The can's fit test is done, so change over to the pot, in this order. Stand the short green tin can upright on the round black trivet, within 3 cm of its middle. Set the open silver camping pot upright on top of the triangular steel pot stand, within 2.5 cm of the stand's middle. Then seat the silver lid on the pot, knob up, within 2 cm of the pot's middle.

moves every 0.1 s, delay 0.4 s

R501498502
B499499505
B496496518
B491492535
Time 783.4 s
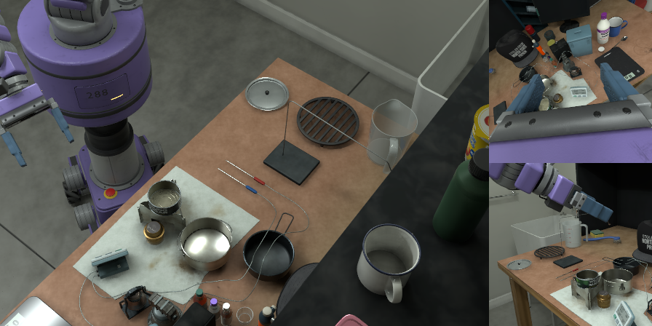C553 R404761452548554431414512450094e355691541

B488488549
R497499501 B486486559
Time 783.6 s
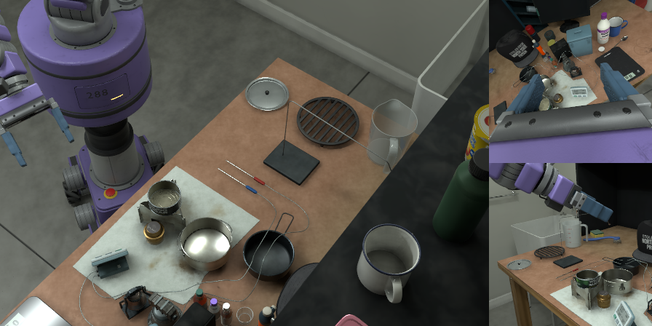C553 R404761452548554431414512450094e355691541

B485485564
B485485563
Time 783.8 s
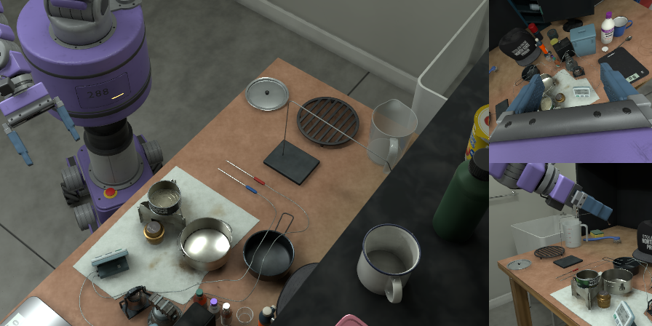C553 R408761454550554433416512447094e356690540

B486487556
B489490545
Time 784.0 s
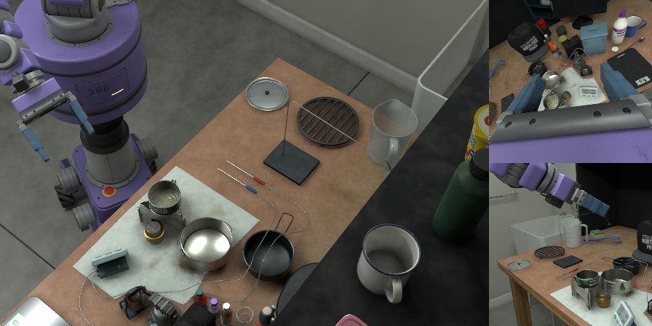C553 R416760457556554437421512440094e357690539

B493494529
B497497513
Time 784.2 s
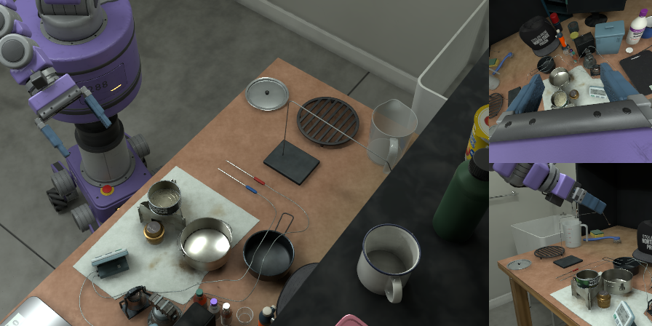C553 R425761462562554443427512433094e358691537

hold
hold
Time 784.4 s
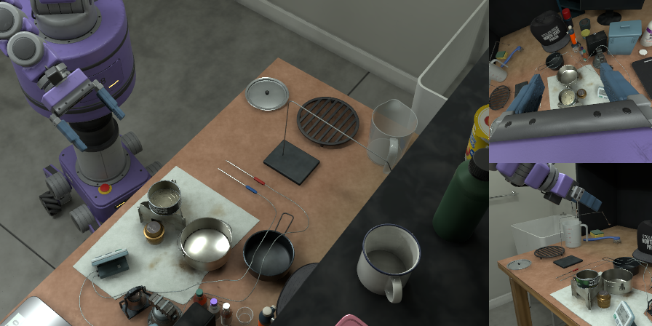C553 R432761466566554448433512427094e359691536

hold
hold
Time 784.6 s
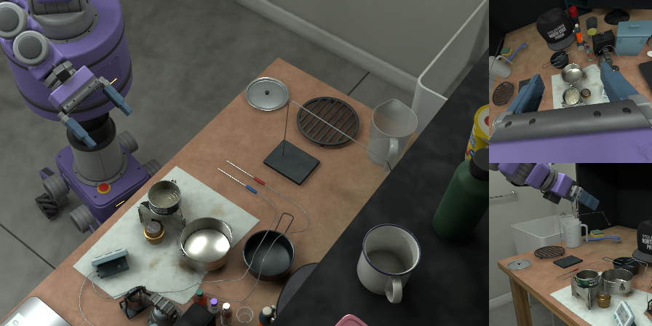C553 R435761468568554451436512424094e360691536

hold
R503508503501501502500
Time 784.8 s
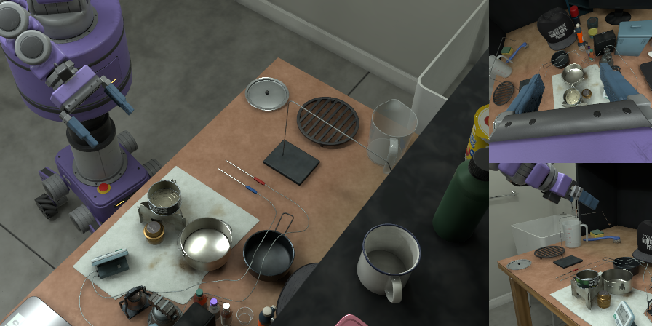C553 R435761468568554451436512424094e360691536

R508519504502503504500
R514530506503505505500
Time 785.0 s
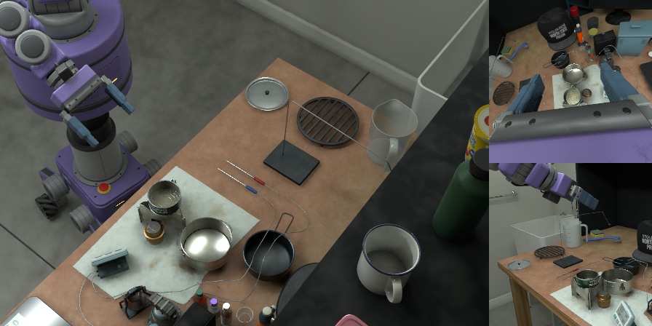C553 R435761469568554451436512424094e360691536

R517539507505507507500
R519545508505508508500e512541481
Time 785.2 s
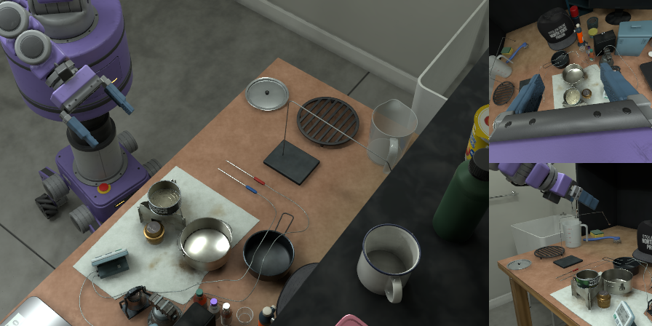C553 R435761468568554450435512425094e360691536

R520548508505509508500e520540480
R519547508504509508500e530533480
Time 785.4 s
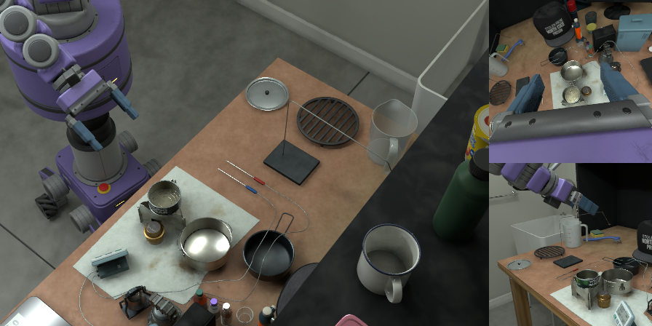C553 R438767469564557450433511427094e361693534

R519546508504509508500e539524480
R519547508504510508500e546522480
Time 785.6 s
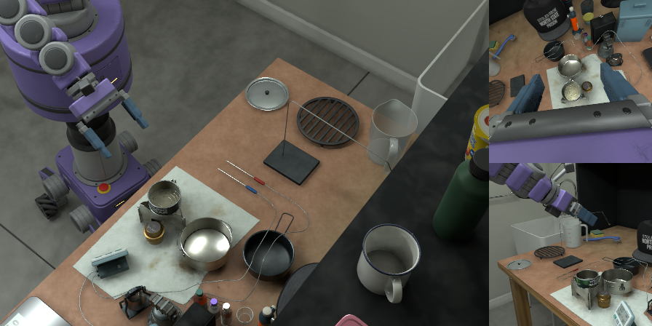C553 R442777470559563449429510431094e362701530

R516546507503509507500e548519481
R511542506502508506500e545515485
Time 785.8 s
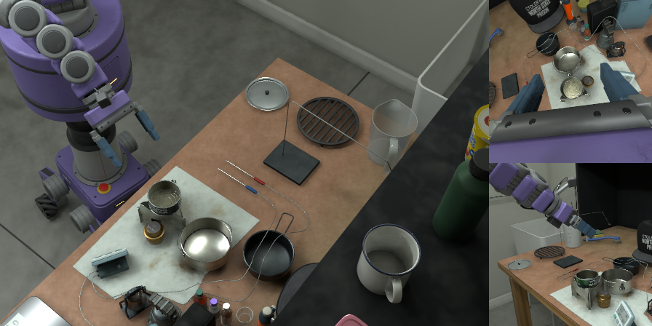C553 R446788472552568448424508436094e365711526

R508536505501507505500e542511489
R504527504e531509491
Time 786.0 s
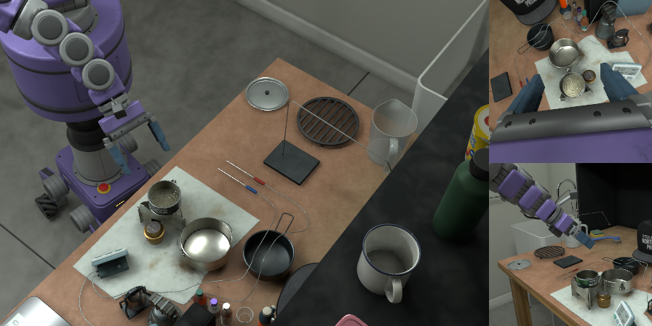C553 R450799473544572447419506441094e373717521

R502517503e518506494
R500507502e510501497
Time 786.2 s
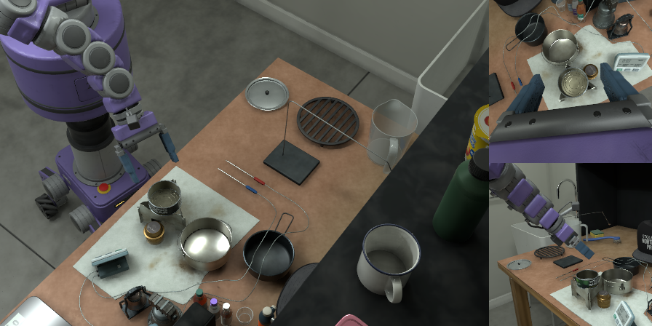C553 R453809474537575446416503447094e383721517

R499502502e505501498
Re502500499
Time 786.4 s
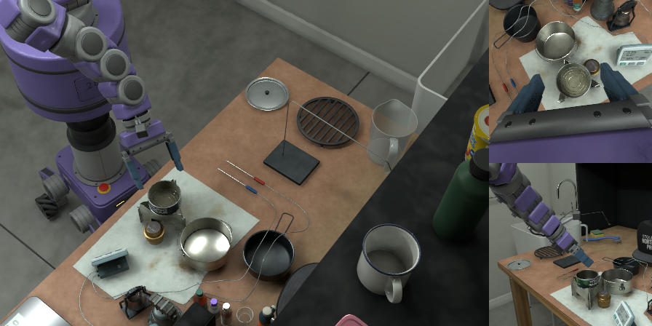C553 R455817475532577444413500450094e392724515

hold
R500500500
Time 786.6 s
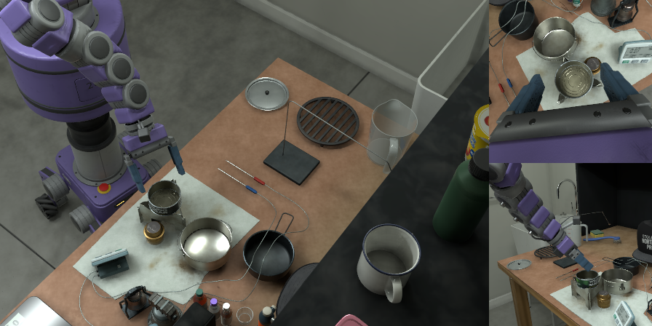C553 R455820475532577444413500451094e395726513

R502506495
R504513491
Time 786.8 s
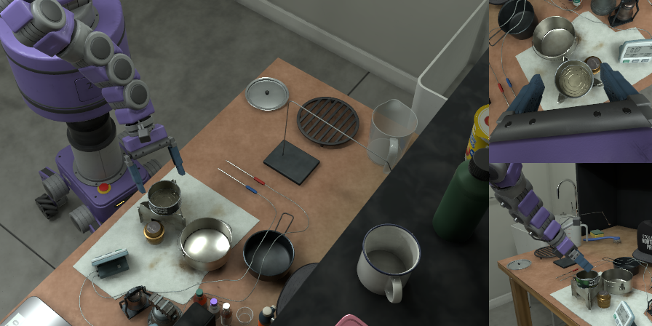C553 R455820475532577444413500451094e396726513

R503520493500501501500
R500522497
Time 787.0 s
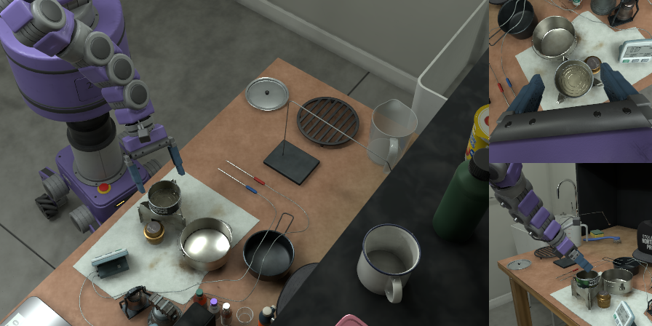C553 R455820475532577444413500451094e396726513

R499519500
R499514501e508509495
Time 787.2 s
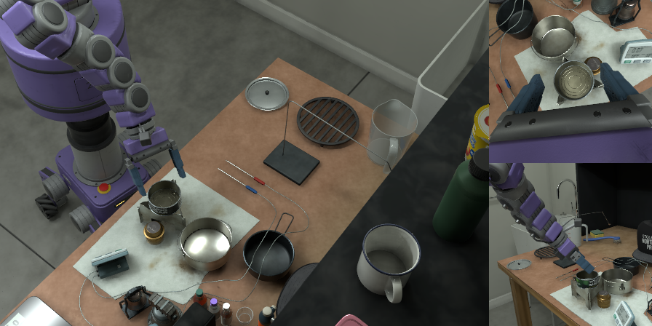C553 R456823473532577445413500450094e397727512

R500506502
hold
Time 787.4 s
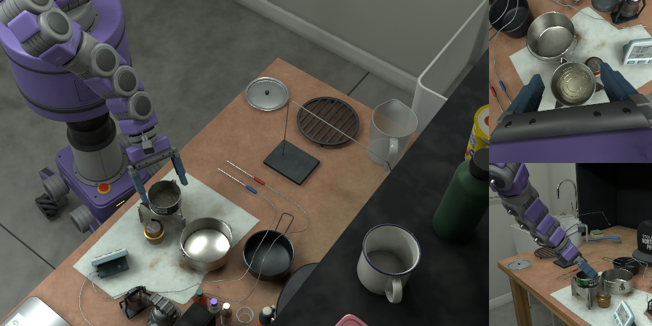C553 R456828472531577445413500451094e399731511

hold
hold
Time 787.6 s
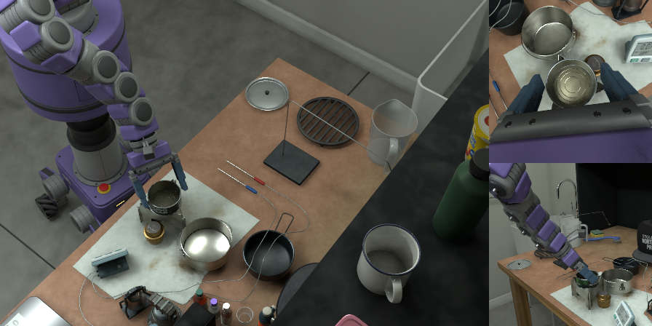C553 R456832471531577444413500451094e399736510

hold
hold
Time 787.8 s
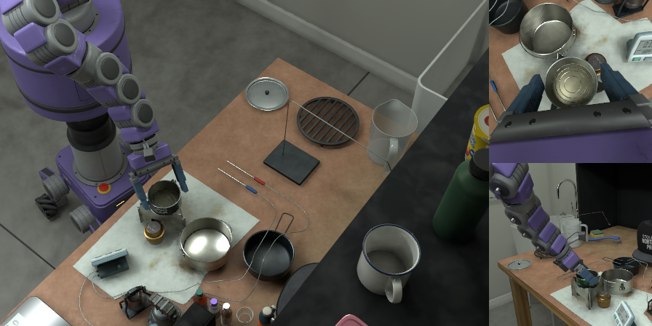C553 R456833472531577444413500451094e401737509

R500498501
R500497502
R500497502
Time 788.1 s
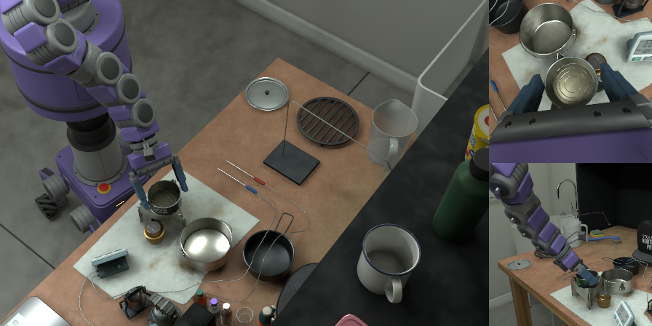C553 R456833472531577444413500451094e401737509

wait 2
R500499501500499500476
hold
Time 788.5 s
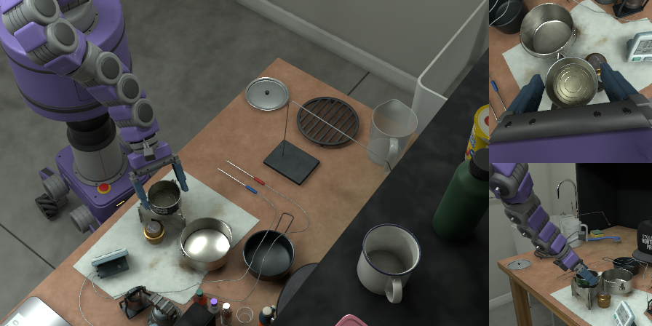C553 R456833472531577444413500451094e401736509

hold
hold
hold
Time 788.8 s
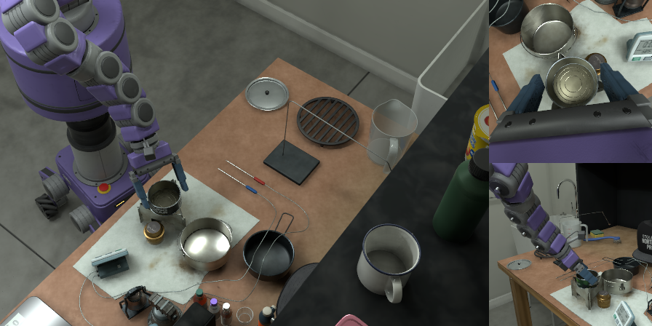C553 R456833472531577444413500451094e401736509

hold
R499497501
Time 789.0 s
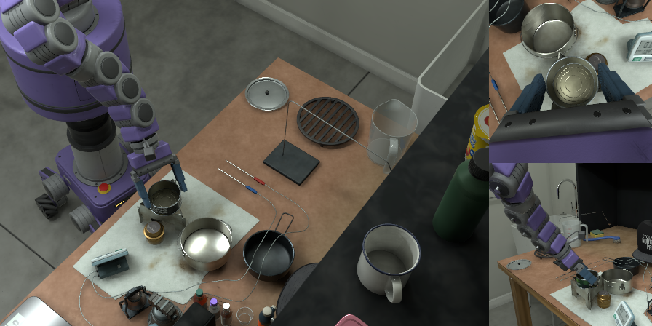C553 R456833472531577445413500450082e401736509

R499489501
R501480502
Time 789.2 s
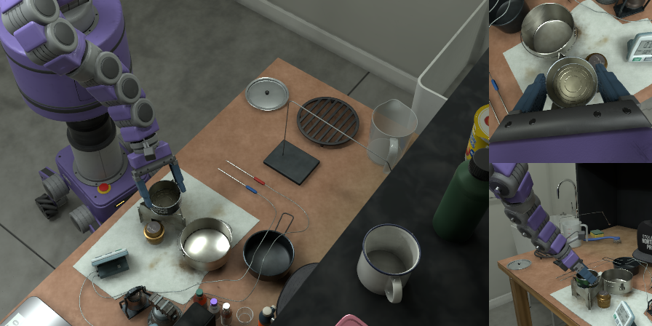C553 R456833472531577445413500451080e401736509

R509476512500499500500
R519477525500496500500
R528484534500494500500e520487514
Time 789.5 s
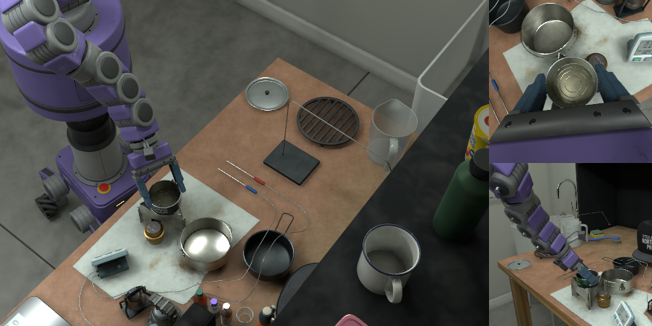C553 R456833472531577445413500451080e401736509

R532493538500492499500e524496512
R534500541500491500500
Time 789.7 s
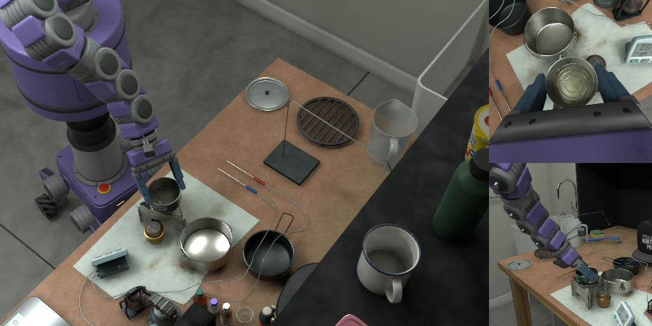C553 R457828472531577445413500450080e401732510

R534502542500491500500
R534504541500491500500
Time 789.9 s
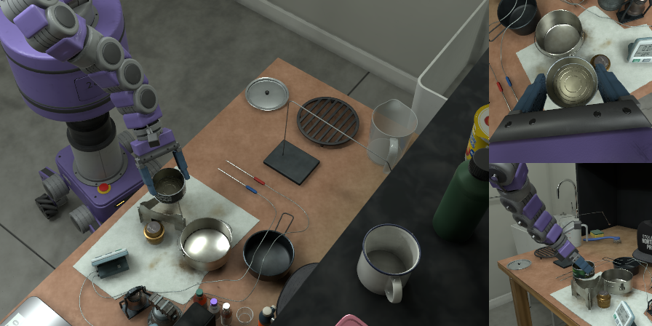C553 R461824477533577446415500448080e403727513

R533505541500491499500e529507513
R533505540500491499500e532507513
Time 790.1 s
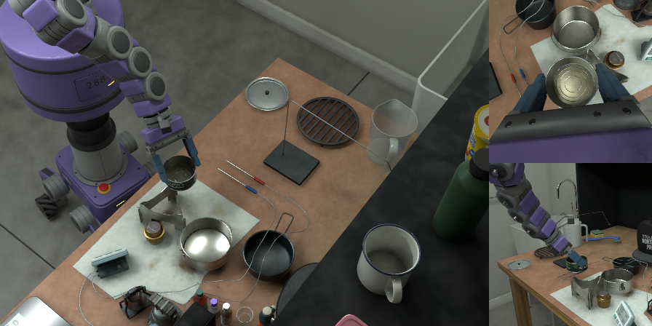C553 R468822485536577447418500443080e408726516

R533504541500491500500
R533504541500491500500
